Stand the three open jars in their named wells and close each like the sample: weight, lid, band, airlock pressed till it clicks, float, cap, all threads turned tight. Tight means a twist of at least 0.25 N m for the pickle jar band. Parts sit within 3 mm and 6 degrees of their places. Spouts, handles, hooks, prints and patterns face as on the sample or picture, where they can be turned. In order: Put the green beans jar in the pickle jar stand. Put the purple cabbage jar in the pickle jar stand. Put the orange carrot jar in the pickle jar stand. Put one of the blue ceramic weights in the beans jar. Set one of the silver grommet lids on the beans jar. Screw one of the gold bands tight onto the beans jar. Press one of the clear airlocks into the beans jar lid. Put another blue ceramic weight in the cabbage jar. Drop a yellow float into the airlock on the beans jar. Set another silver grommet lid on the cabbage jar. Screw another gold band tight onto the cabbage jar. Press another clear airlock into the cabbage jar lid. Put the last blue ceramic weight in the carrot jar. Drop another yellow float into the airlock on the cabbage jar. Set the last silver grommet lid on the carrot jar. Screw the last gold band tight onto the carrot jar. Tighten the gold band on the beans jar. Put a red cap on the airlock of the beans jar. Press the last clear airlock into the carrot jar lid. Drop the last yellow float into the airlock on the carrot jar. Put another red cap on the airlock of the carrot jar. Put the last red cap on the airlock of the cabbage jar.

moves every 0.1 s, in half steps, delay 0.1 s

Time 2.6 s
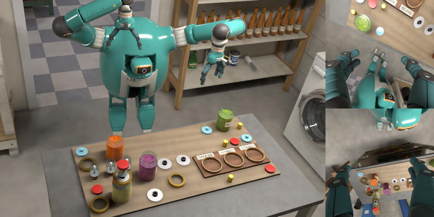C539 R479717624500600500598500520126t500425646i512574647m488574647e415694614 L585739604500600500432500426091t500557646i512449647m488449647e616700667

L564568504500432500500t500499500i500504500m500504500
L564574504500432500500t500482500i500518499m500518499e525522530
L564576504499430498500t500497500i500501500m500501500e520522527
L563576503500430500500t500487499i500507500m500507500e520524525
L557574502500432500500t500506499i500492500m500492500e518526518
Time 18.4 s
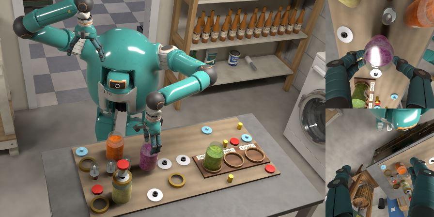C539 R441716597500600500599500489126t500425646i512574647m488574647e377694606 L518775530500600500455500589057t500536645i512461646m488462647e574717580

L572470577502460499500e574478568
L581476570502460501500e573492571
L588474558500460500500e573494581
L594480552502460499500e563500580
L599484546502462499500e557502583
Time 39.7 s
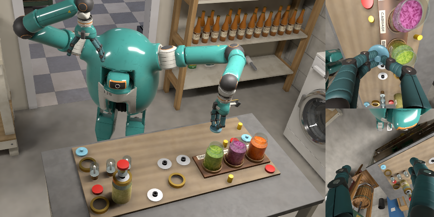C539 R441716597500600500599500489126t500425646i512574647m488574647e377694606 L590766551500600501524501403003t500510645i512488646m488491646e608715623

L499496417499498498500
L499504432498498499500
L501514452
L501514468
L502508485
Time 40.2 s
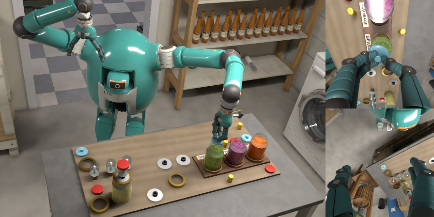C539 R441716597500600500599500489126t500425646i512574647m488574647e377694606 L590767535500600501525501403003t500510645i512488646m488491646e601714610

hold
L500500500
hold
hold
L499506498
L499514496
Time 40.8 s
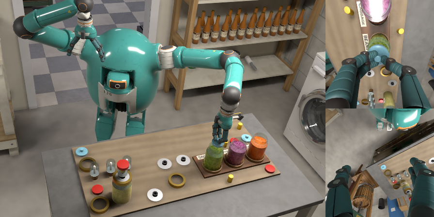C539 R441716597500600500599500489126t500425646i512574647m488574647e377694606 L590768534500600500525500403003t500510645i512488646m488491646e601714608

L499520498
L500520500
L500522500
L500524500
L500526500
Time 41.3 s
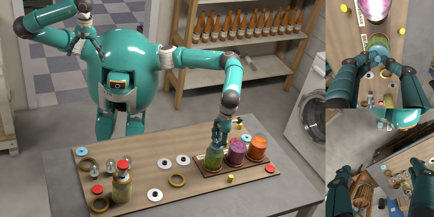C539 R441716597500600500599500489126t500425646i512574647m488574647e377694606 L590774534500600500525500403003t500510645i512488646m488491646e601716608

L500524500
L500516500
L500508500
hold
hold
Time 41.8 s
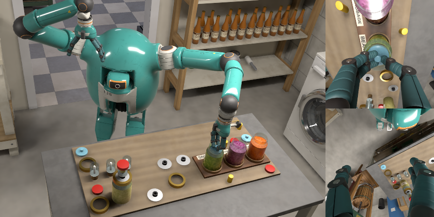C539 R441716597500600500599500489126t500425646i512574647m488574647e377694606 L590778533500600500525500403003t500510645i512488646m488491646e601717607

L500500500
hold
Lt500491496i500509496m500505498
L500502500t500497499i500503499m500502500
Lt500501500i500499500m500499500
Lt500502500i500498500m500498500
Lt500503500i500497500m500497500
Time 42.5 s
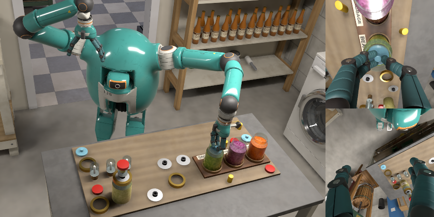C539 R441716597500600500599500489126t500425646i512574647m488574647e377694606 L590779533500600500525500403007t500512646i512486647m488489646e601717607

L500494500
L500486500t500502500
L500476500i500501500
L500472500t500502500m500499500
L500480500
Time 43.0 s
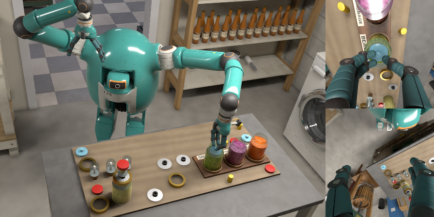C539 R441716597500600500599500489126t500425646i512574647m488574647e377694606 L590775533500600500525500403011t500514645i512484647m488487647e601716608

Lm500499500
hold
hold
L498494501t500508500i500492500m500491500
L496484501t500513500i500487500m500486500
L485474500m500488500
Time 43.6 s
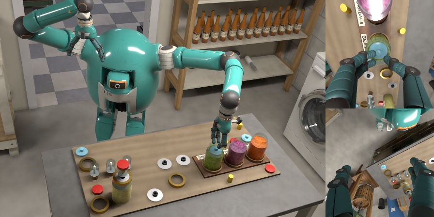C539 R441716597500600500599500489126t500425646i512574647m488574647e377694606 L589772534500600500525500403025t500522646i512479647m488480647e601715608

L471474500
L446492501
L428514502500498500500e490494486
L417532501e488494481
L415542502e482496474
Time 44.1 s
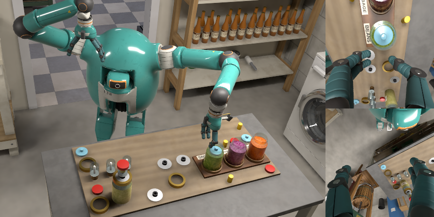C539 R441716597500600499599500489126t500425646i512574647m488574647e377694606 L574772534500600500525500403039t500528646i512472647m488473647e599713605

L415552502e481504470
L419552501
L421558502500498500500
L421560502
L423562501
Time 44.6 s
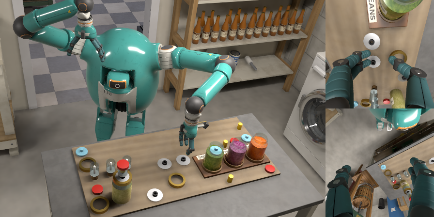C539 R441716597500600500599500489126t500425646i512574647m488574647e377694606 L554785534501600500526500403039t500528646i512472647m488473647e594715598

L427560500
L437554499
L452548499
L469538501
L480528502501498502500
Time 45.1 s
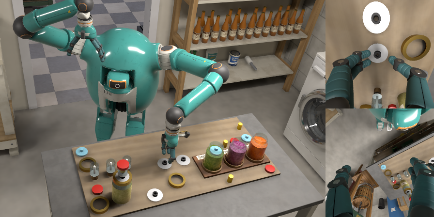C539 R441716597500600500599500489126t500425646i512574647m488574647e377694606 L538800535500600500526500403039t500528646i512472647m488473647e587720588

L492514500
L498504499500500500500
hold
hold
L501510502t500496500i500505500m500504500
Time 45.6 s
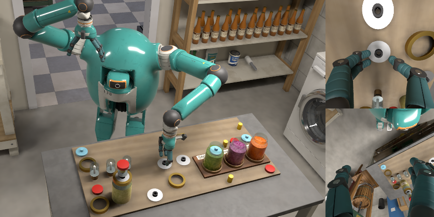C539 R441716597500600500599500489126t500425646i512574647m488574647e377694606 L536802535500600500527500404039t500528646i512472647m488473647e585721586

L501520502t500495500m500505500
L501526502t500495500i500505500m500505500
L500522500t500495500i500505500m500505500
L500516500t500495500i500505500m500505500
L500508500t500495500i500505500m500505500
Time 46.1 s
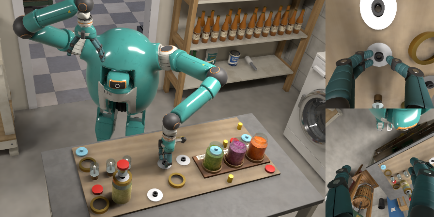C539 R441716597500600500599500489126t500425646i512574647m488574647e377694606 L536807535500600500527500404026t500522646i512479647m488479647e585723586

L500504500t500495500i500505500m500505500
Lt500495500i500505500m500505500
Lt500495500i500505500m500505500
Lt500495500i500502500m500505500
Lt500497499i500503499m500502499
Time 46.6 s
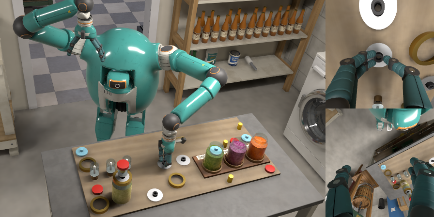C539 R441716597500600500599500489126t500425646i512574647m488574647e377694606 L536808535500600500527500404014t500516646i512484647m488485647e585724586

Lt500493497i500507498m500505498
Lt500488494i500511495m500508496
Lt500488494m500509496
L500500500t500487495i500511496m500509497
L500492500t500488495
L500482500500498500500e499484504
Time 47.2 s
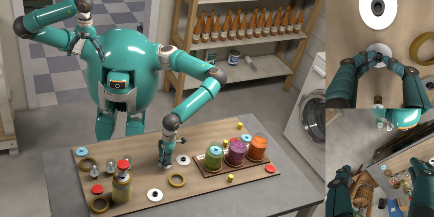C539 R441716597500600500599500489126t500425646i512574647m488574647e377694606 L536808535500600500527500404011t500514645i512485646m488487646e585724586

L504464499498492501500
L510448499500486500500
L525434501500478500500
L540424501500470500500
L556420500500468500500
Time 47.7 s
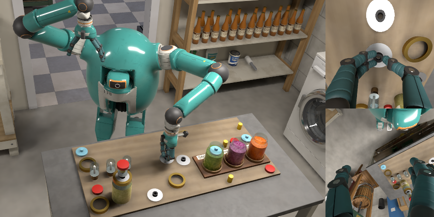C539 R441716597500600500599500489126t500425646i512574647m488574647e377694606 L540795535500600500539500408011t500514645i512485646m488487646e588717591

L566422499500468500500
L575426501502468499500
L580430502502468499500
L585438500500468500500
L589446499500470500500
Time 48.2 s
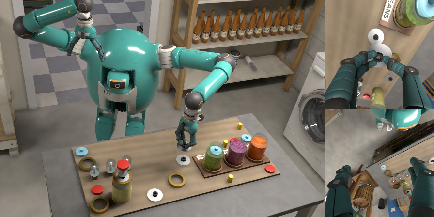C539 R441716597500600500599500489126t500425646i512574647m488574647e377694606 L557777535500600500562500422011t500514645i512485646m488487646e595713600

L596456499500470500500
L596468499500468500500e514496527
L587486500501468498500e510496520
L573500500501470498500
L552510500499474498500
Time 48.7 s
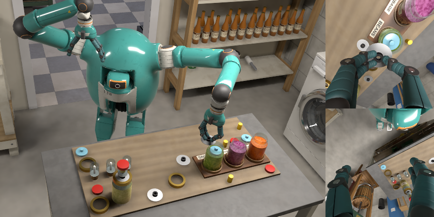C539 R441716597500600500599500489126t500425646i512574647m488574647e377694606 L581767535500600500582500443011t500514645i512485646m488487646e600712607

L534514501500480500500
L516510499500490500500
hold
hold
L498502501
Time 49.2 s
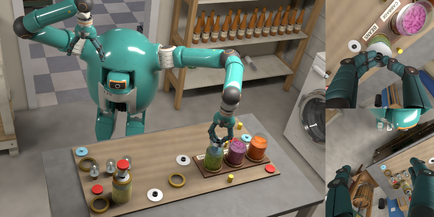C539 R441716597500600500599500489126t500425646i512574647m488574647e377694606 L590769535500600500590500456011t500514645i512485646m488487646e601713609

hold
L502510499
L503520497
L501524498
L499520498
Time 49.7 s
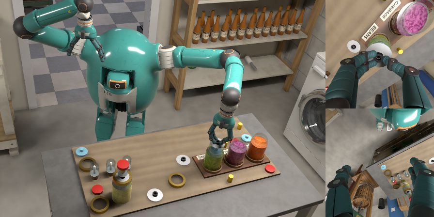C539 R441716597500600500599500489126t500425646i512574647m488574647e377694606 L590771535500600500590500456011t500514645i512485646m488487646e601714609

L500514500
L500508500
hold
hold
hold
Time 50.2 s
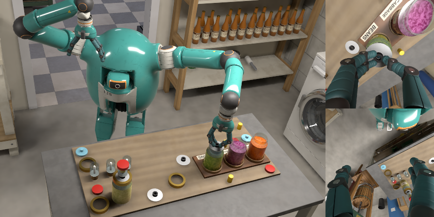C539 R441716597500600500599500489126t500425646i512574647m488574647e377694606 L590774534500600500590500456011t500514645i512485646m488487646e601714608

L500500500t500494498i500506498m500504498
L500502500t500499500i500501500m500501500
Lt500501500i500498500m500498500
Lt500503500i500497500m500497500
Lt500504500i500496500m500496500
Lt500509500i500492500m500491500
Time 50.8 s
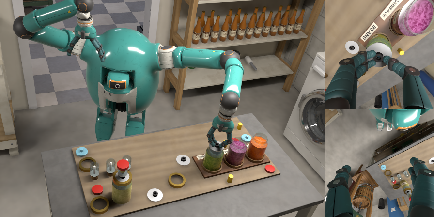C539 R441716597500600500599500489126t500425646i512574647m488574647e377694606 L590774534500600500590500456016t500517645i512483646m488484646e601715608

Lt500519500i500482500m500484500
Lt500530499i500471499m500478500
Lt500538497i500462497m500472500
Lt500525499i500462495m500470499
Lt500510501i500484499
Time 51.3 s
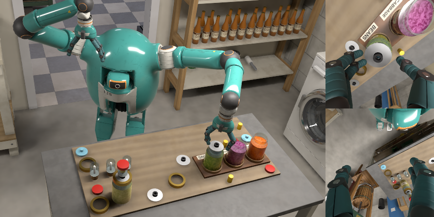C539 R441716597500600500599500489126t500425646i512574647m488574647e377694606 L590775534500600500590500456081t500552644i512450646m488458647e601715608

Lt500499501i500501501m500492499
Lt500497501i500509503m500501500
hold
Li500504501
hold
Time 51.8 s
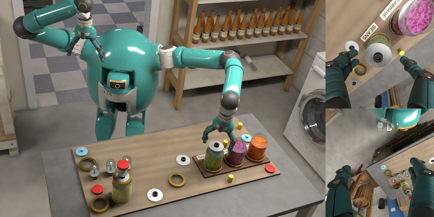C539 R441716597500600500599500489126t500425646i512574647m488574647e377694606 L590775534500600500590500456092t500555645i512445646m488445646e601715608

L500496500
L500488500
L499476496500492500500m500501500
L493464490500482500500
L485454475500468500500
L475448457500456500500
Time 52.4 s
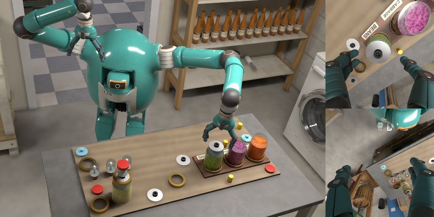C539 R441716597500600500599500489126t500425646i512574647m488574647e377694606 L589770533500600500592500461092t500555645i512446647m488446646e600713608

L464448442500450500500
L459450431502448499500
L459458431500448500500
L464468440500448500500
L472484454500452500500
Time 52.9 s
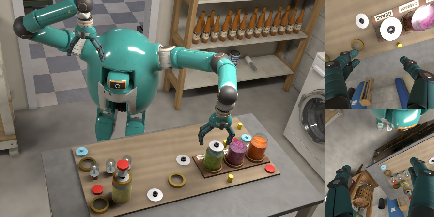C539 R441716597500600500599500489126t500425646i512574647m488574647e377694606 L580757518500600500600500505092t500555645i512446647m488446646e586710592

L482498468500462500500
L490506480499476498500
hold
L499500498500498500500
hold
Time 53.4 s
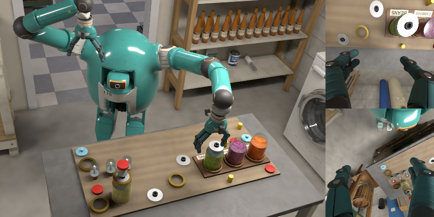C539 R441716597500600500599500489126t500425646i512574647m488574647e377694606 L576755510500600500594500534092t500555645i512446647m488446646e576710584

hold
hold
B501499497
B503497486
B506493471
B509489456
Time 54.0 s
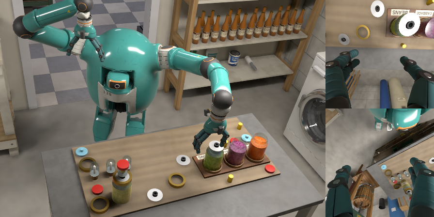C539 R439716597499600500599500487126t500425646i512574647m488574647e375694607 L573755509500600500594500533092t500555645i512446647m488446646e574710582

B512486444
B514484435
B515483430
B515482428
B514482429
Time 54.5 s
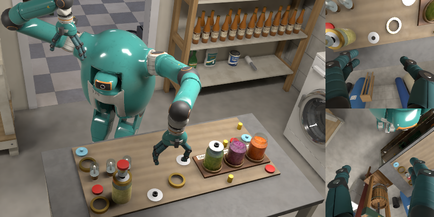C539 R415716602500600500593500464126t500425646i512574647m488574647e353694630 L524755484500600501600500509092t500555645i512446647m488446646e538711553

B513484434
L501500502 B512486442
B510489453
B507492467
B503496482
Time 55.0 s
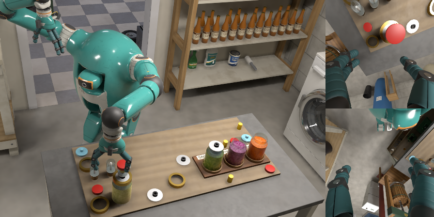C539 R395716611500600500584500446126t500425646i512574647m488574647e342694648 L478755474500600501599500489092t500555645i512446647m488446646e511710540

hold
hold
hold
hold
hold
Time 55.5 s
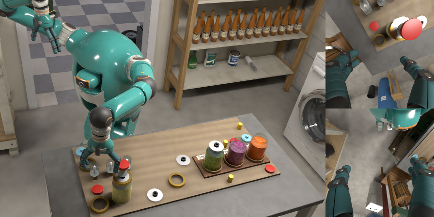C539 R393716613499600500583500444126t500425646i512574647m488574647e341694651 L472755473500600500599500486092t500555645i512446647m488446646e506710538

hold
hold
hold
hold
hold
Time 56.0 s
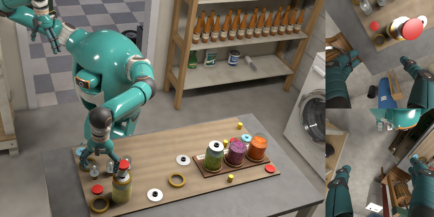C539 R393716613500600500582500443126t500425646i512574647m488574647e341694651 L472755473500600500599500486092t500555645i512446647m488446646e506710538

L500506500
L500514500
L500534500
L500554500
L499574498
L499584498
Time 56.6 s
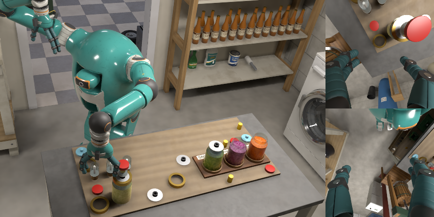C539 R393716613500600500582500443126t500425646i512574647m488574647e341694651 L471764473500600500599500486092t500555645i512446647m488446646e510714537

L500590500
L500590500
L499590498
L499588498
L500578500
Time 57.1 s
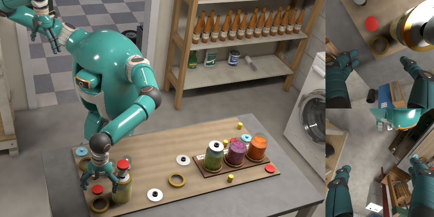C539 R393716613500600500582500443126t500425646i512574647m488574647e341694651 L471786473500600501599500486092t500555645i512446647m488446646e512722535

L500564500
L500546500
L500532500
L500516500
L500506500
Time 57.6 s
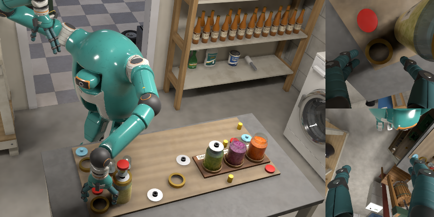C539 R393716613500600500582500443126t500425646i512574647m488574647e341694651 L472802473500600501599500486092t500555645i512446647m488446646e512729534

hold
hold
L501512502498500501500t500496500i500504500m500505500
L499522504t500495500i500505500m500506500
L501528504i500505500m500506500
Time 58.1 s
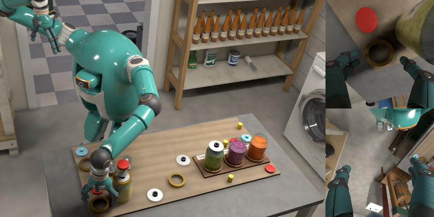C539 R393716613500600500582500443126t500425646i512574647m488574647e341694651 L472804474500600500599500486088t500553645i512448646m488449646e513729534

L500526500i500505500m500506500
L499520498t500498500i500505500m500506500
L500510500t500498500i500505500m500506500
L500504500t500497500i500505500m500506500
Lt500496500i500505500m500505500
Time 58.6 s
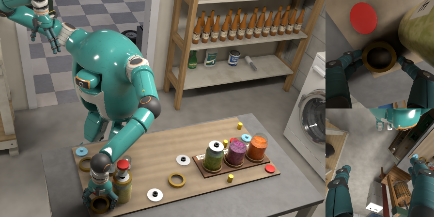C539 R393716613500600500582500443126t500425646i512574647m488574647e341694651 L472809474500600500599500486076t500549645i512455646m488457646e513731534

Lt500496500i500505500m500505500
Lt500496500i500505500m500505500
Lt500501500i500505500m500500501
L500498500t500494500m500504500
L500492500t500480498i500513498m500514498
L502482499500498500500t500467493i500522496m500523495
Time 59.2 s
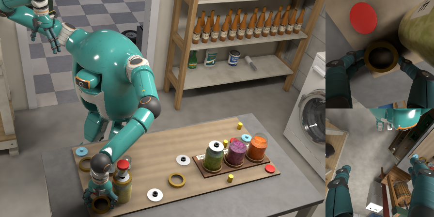C539 R393716613500600500582500443126t500425646i512574647m488574647e341694651 L472808474500600500599500486067t500545645i512460647m488462647e513731534

L506468492500494500500t500465492i500526495m500526494
L511454482500490500500t500464491i500528494m500528494
L519438472500486500500t500465491
L525426466500482500500
L532418468500478500500
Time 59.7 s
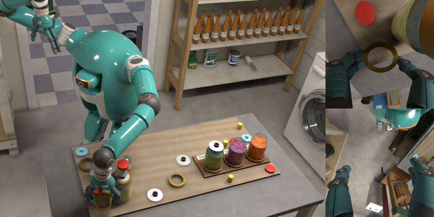C539 R393716613500600500582500443126t500425646i512574647m488574647e341694651 L475797469500600500600500494065t500543645i512461646m488462646e512728534

L540414472500478500500
L547412484499480498500
L554412499499480498500
L560414507500478500500
L568418512502478499500
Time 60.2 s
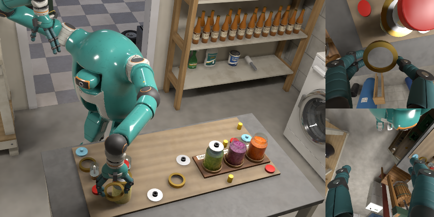C539 R393716613500600500582500443126t500425646i512574647m488574647e341694651 L487773465500600499599500514065t500543645i512461646m488462646e511721535

L573426514502480499500e533464520
L575432516500480500500e540464522
L582442518500480500500
L589454520502480499500
L594468523500482500500
